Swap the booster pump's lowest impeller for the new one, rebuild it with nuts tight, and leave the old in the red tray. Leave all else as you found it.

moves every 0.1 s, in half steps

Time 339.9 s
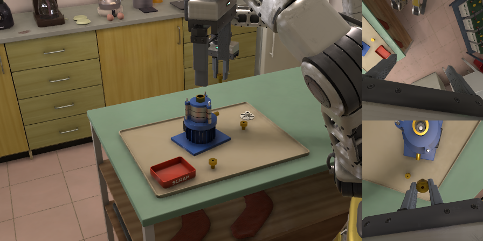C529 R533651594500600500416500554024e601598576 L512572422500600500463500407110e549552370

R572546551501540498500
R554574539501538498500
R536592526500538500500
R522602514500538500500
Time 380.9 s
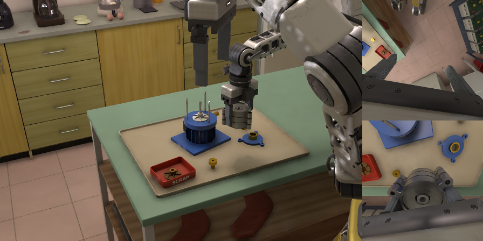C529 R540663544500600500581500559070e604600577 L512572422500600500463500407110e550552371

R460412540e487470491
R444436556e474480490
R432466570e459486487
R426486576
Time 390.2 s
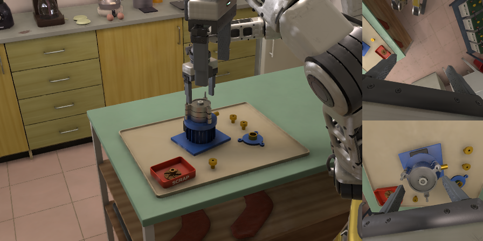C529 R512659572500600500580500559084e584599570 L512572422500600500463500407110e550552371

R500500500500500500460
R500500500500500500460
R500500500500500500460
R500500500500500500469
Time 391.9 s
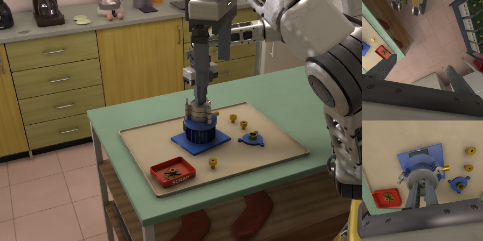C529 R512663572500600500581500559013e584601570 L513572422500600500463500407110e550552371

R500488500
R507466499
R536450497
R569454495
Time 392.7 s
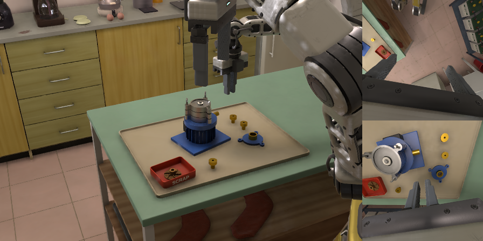C529 R539654571499600500580500559013e608599578 L512572422500600500463500407110e550552371

R601526494
R590550494
R565576497
R540594497
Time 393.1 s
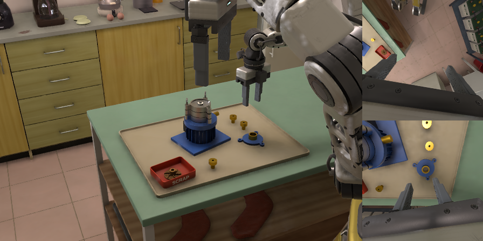C529 R555664570499600500580501559045e627606579 L513572422500600500463500407110e550552371

R522604498
R510602499
R503584499
R500560500
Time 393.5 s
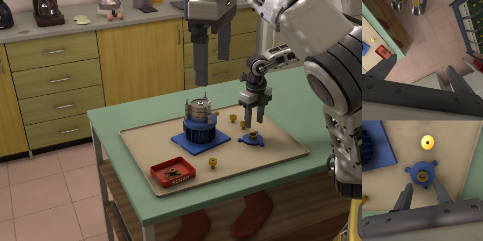C529 R558686570500600499580500559045e627611579 L512572422500600500463500407110e550552371

R500530500
R500510500
hold
hold
R499516502
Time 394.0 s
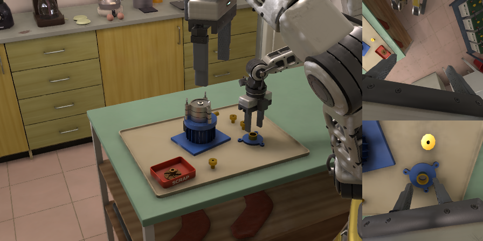C529 R558689570500600500580500559045e626611579 L512572422500600500463500407110e550552371

R499532502
R500540500
R500536500
R500524500
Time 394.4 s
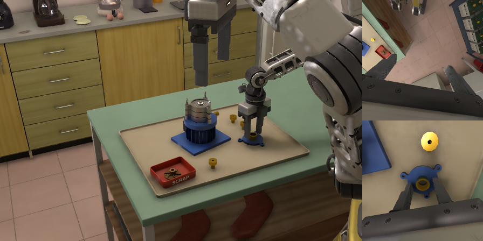C529 R558696570500600500580500559045e624613580 L512572422500600500463500407110e550552371

R500510500
hold
hold
R500500500500500500478
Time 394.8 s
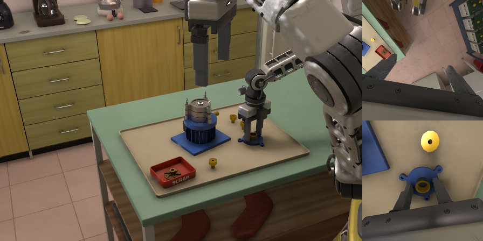C529 R558697570500600500580500559045e623613580 L512572422500600500463500407110e550552371

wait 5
R500500500500500500490
hold
R500502500
hold
hold
hold
hold
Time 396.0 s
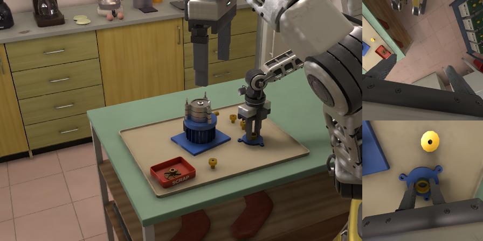C529 R558697570500600500580500559029e623613580 L512572422500600500463500407110e550552371

R500478500
R500450500
R497416501
R500394500
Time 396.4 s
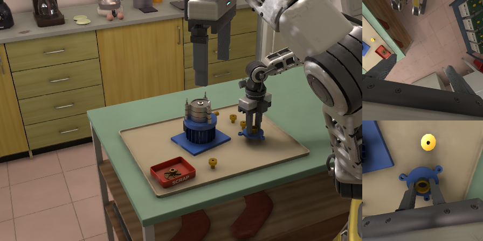C529 R558688570500600500581500559029e626612579 L512572422500600500463500407110e550552371

R496384500
R490386501
R477390501
R461396501e461462501
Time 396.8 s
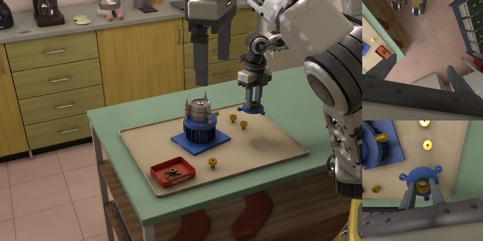C529 R555664571500600500580500559029e627608579 L512572422500600500463500407110e550552371

R435418503
R412444507
R396472507
R389490507502500501500
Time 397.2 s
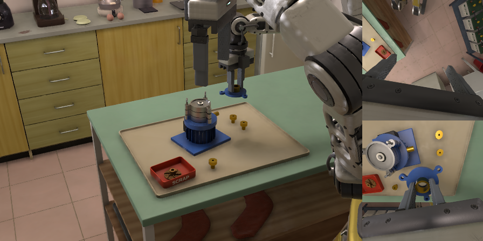C529 R538651571501600499580500559029e610600578 L512572422500600500463500407110e550552371

R387500507
R390502506e396484466
R413508505e415492467
R441512504
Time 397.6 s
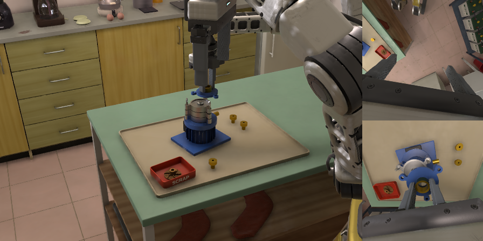C529 R518651572501600500580500559029e588597571 L512572422500600500463500407110e550552371

R470510504
hold
hold
hold
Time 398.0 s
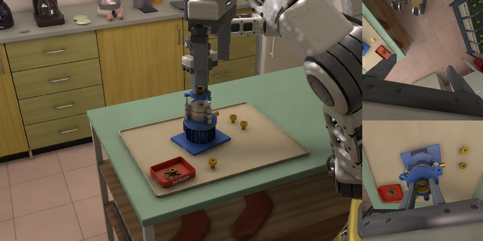C529 R512653572500600500580500559029e584598569 L512572422500600500463500407110e550552371

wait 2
R500502500
R500508500
R501510498
R503510499
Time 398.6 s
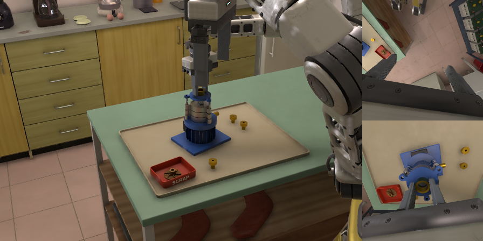C529 R512655572500600500580500559029e584598570 L512572422500600500463500407110e550552371

R502510501
R500510500
R500508500
R500508500
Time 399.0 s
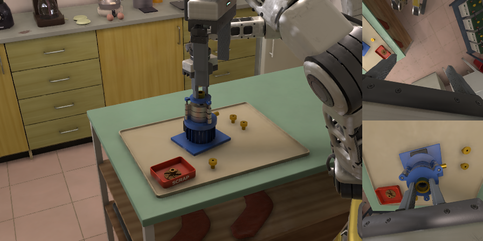C529 R512657572500600500580500559029e584599570 L512572422500600500463500407110e550552371

R500510500
R500508500
R500504500
hold
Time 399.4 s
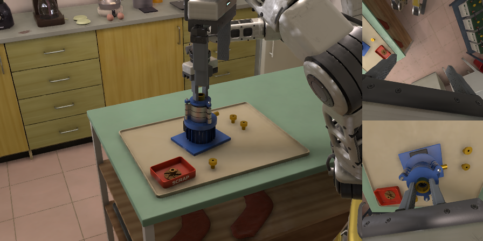C529 R512659572500600500580500559029e584600570 L512572422500600500463500407110e550552371

hold
hold
R500502500
R501506498
R501508498
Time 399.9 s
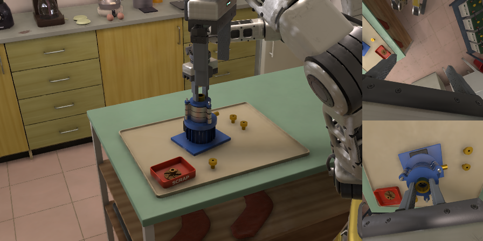C529 R512660572500600500580500559029e584601570 L512572422500600500463500407110e550552371

R500506500
hold
hold
hold
hold
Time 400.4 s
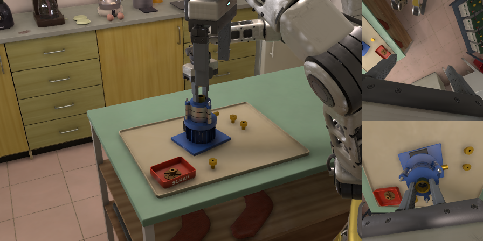C529 R512660572500600500580500559029e584601570 L512572422500600500463500407110e550552371

R500502500500500500515
hold
R500500500
hold
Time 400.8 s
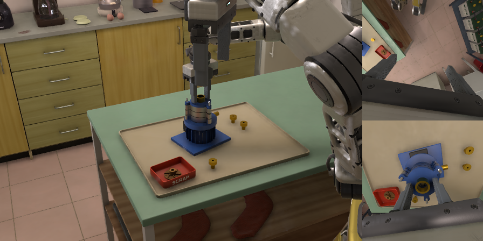C529 R512660572500600500580500559044e584601570 L512572422500600500463500407110e550552371

R500496500500498500500
R504480502500490500500
R511464504500480500500
R541466516500470500500
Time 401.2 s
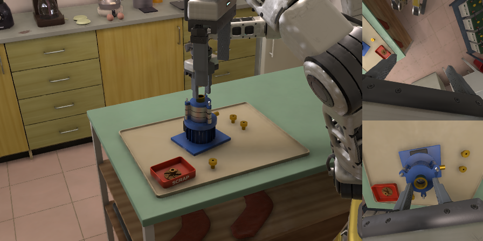C529 R513657573500600500576500565044e586600571 L512572422500600500463500407110e550552371

R572478530500464500500
R591490538500460500500
R593496539500460500500
R593502539500460500500
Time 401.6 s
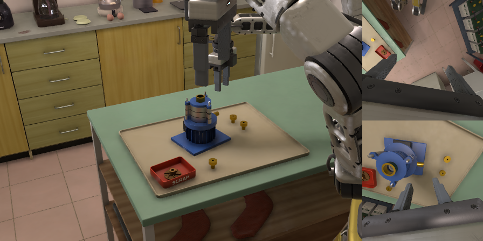C529 R533654581500600500551500586044e603600577 L512572422500600500463500407110e550552371

R591510538500462500494
R584532534501462498500
R571556529501460498500
R548580520499460497500
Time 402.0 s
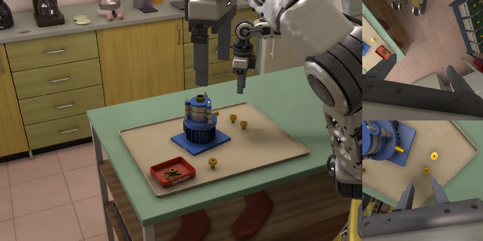C529 R550662589500600500524500597038e620606579 L512572422500600500463500407110e550552371

R530592512498460499500
R515598506500460500500e504514500
R505596503500462500500
R500576500500468500500
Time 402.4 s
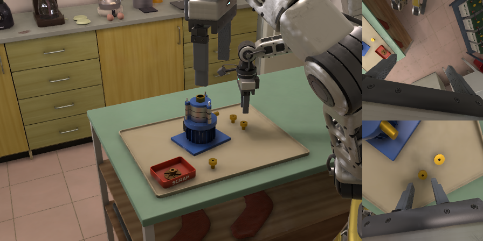C529 R552682590500600500496500600038e622610580 L512572422500600500463500407110e550552371

R502556501500476500500
R500528500502486501500
hold
R498500499
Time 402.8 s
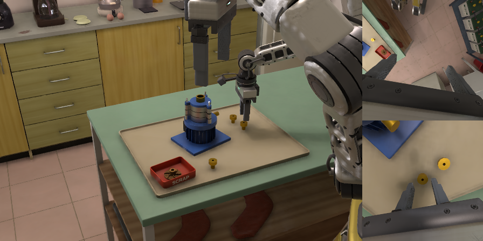C529 R552688590500600501487499599038e621612580 L512572422500600500463500407110e550552371

hold
R500502500
R500514500
R500530500
R500538500
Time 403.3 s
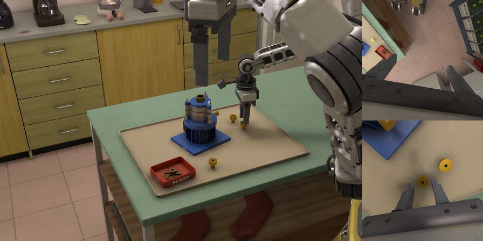C529 R552691590500600500487500599038e620612580 L512572422500600500463500407110e550552371

R499534502
R500522500
hold
hold
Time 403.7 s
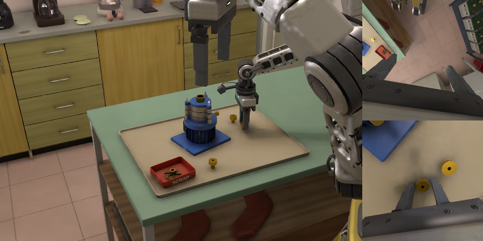C529 R552696590500600500487500599038e618614580 L512572422500600500463500407110e550552371

hold
R499500502500500500482
hold
R500500500
R500500500500500500493
hold
R500500500500500500504
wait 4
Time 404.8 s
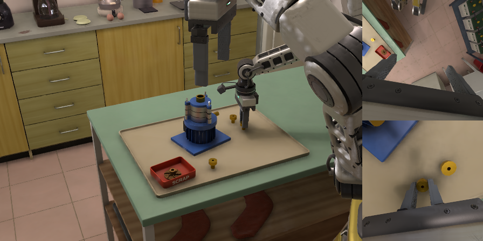C529 R552696590500600500487500599024e618614580 L512572422500600500463500407110e550552371

R500478500500490500500
R500450500500480500500
R500420500500470500500
R500400500498464499500
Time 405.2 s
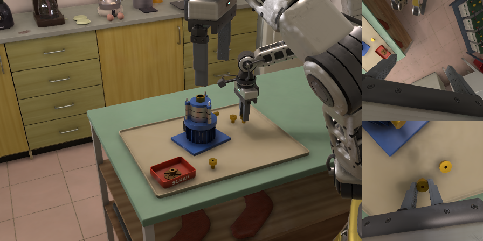C529 R552689590500600501478499597024e621612580 L512572422500600500463500407110e550552371

R497390496498460499500
R494390494500460500500
R485394490500460500500e492470498
R474398481500462500500
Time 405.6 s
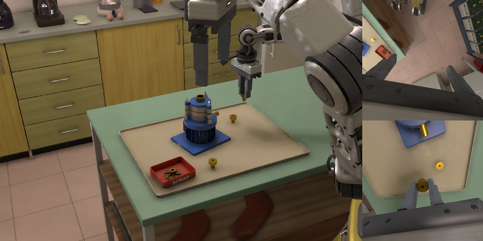C529 R551663589500600500447500585024e623607579 L512572422500600500463500407110e550552371

R453416465501462498500
R437438449501460498500
R423466440500460500500
R415488435499462502500
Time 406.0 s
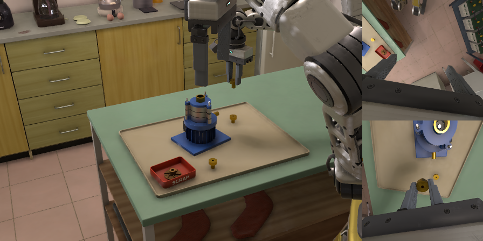C529 R539649579500600500425500566024e610601578 L512572422500600500463500407110e550552371

R413502434498462499500
R415504435500462500500
R435510448499468502500
R457516465499474502500e460494485
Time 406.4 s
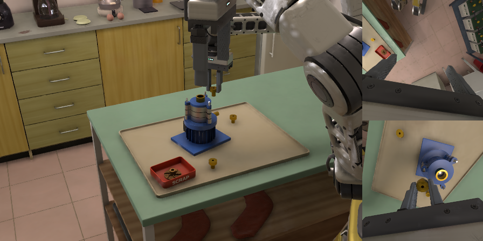C529 R522650565501600500410501544024e593599574 L512572422500600500463500407110e550552371

R479512484e481496492
R493504496500496500500
R500500500
hold
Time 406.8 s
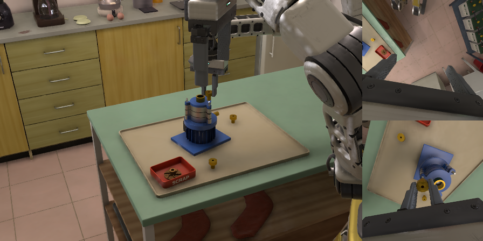C529 R519652563500600500407500538024e590598572 L512572422500600500463500407110e550552371

hold
hold
R502506501
R502512501
R500516500
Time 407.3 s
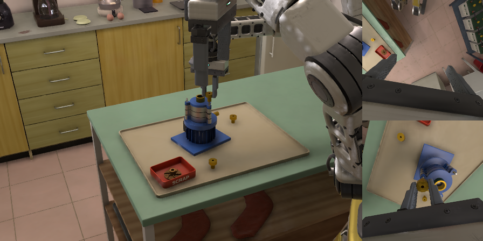C529 R519653563500600500407500538024e591599573 L512572422500600500463500407110e550552371

R500516500
R500516500
R500514500
R500508500
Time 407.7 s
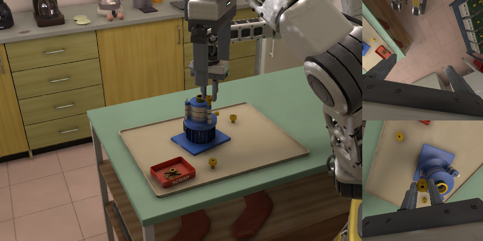C529 R519656563500600500407500538024e591600573 L512572422500600500463500407110e550552371

R500504500500500500500
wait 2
R500504500500542500500
R500504500500586500500
R500504500500604500500
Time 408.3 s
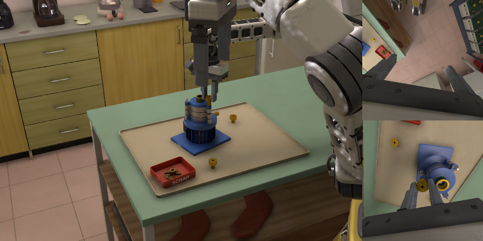C529 R519656563500600500423500563024e591600573 L512572422500600500463500407110e550552371

R500504500500606500500e501492498
R500504500500606500500
R500502500500608500500
R500502500500608500500
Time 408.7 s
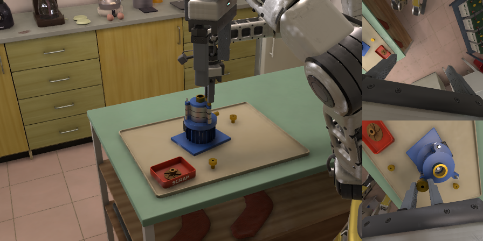C529 R519656563500600500489500599024e591599573 L512572422500600500463500407110e550552371

R500502500500606500500
R500502500500606500500e501490498
R500502500500606500500
R500502500500606500500
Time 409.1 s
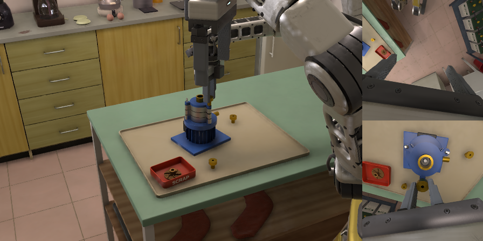C529 R519656563500600500562500578024e591597572 L512572422500600500463500407110e550552371

R500502500500606500500
R499502502500604500500
R501502503500604500500e497488496
R502502501500606500500
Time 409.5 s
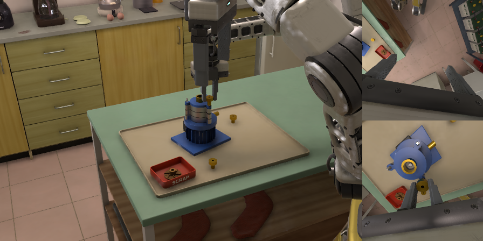C529 R519656563500600500599500513024e590596572 L512572422500600500463500407110e550552371

R502502501500606500500
R502502501500606500500
R502502501500606500500
R502502501500606500500
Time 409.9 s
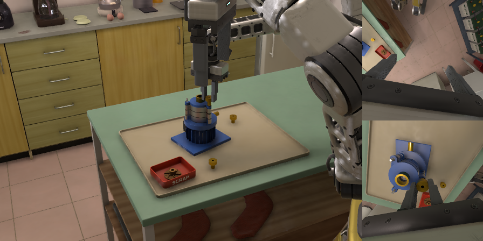C529 R519656563500600500585500447024e590594571 L512572422500600500463500407110e550552371

R502502501500598500500e500486496
R502502501500562500500
R502502501500524500500
hold
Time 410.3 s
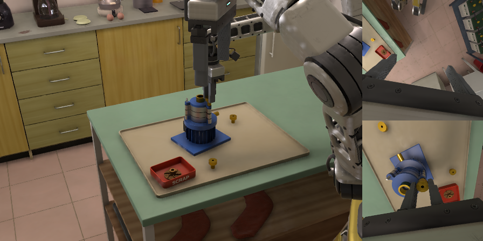C529 R519656563500600500543500410024e590592571 L512572422500600500463500407110e550552371

hold
R500500500500500500500
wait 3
R502500501500454500510
R502502501500408500509
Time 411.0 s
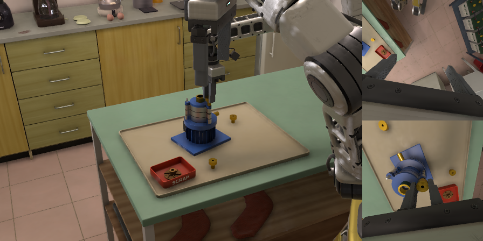C529 R519656563500600500553500415033e590593571 L512572422500600500463500407110e550552371

R500502500500390500500
R498498499500388500500
R499498502500388500500
R500500500500388500500e502502501
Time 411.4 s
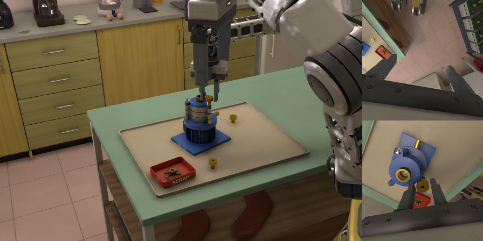C529 R519656563500600500598500481033e590595572 L512572422500600500463500407110e550552371

R500500500500388500500
R500500500500388500500
R500500500500388500500
R500500500500388500500
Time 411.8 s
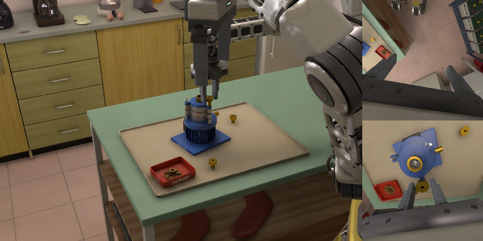C529 R519656563500600500586500551033e590597572 L512572422500600500463500407110e550552371

R500500500500388500500
R500500500500390500500e502502501
R500500500500390500500
R500500500500388500500
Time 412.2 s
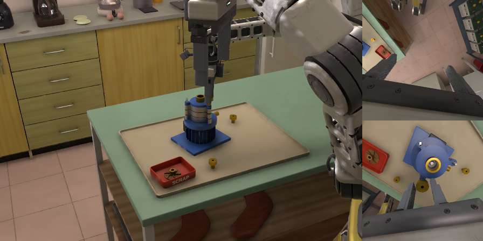C529 R519656563500600500512500599033e590598572 L512572422500600500463500407110e550552371

R500500500500388500500
R500500500500388500500
R500500500500388500500e500502500
R500500500500388500500
